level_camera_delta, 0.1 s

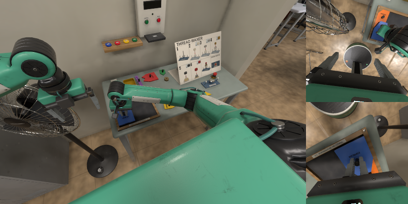R -167 608 386, -3 100 6, -99 -2 -12, 15. L -260 362 241, 0 100 0, 90 0 44, 110. Camera 658, 0 79 62, 100 0 0

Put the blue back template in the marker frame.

R499500500500501499486 L500500500500500500500
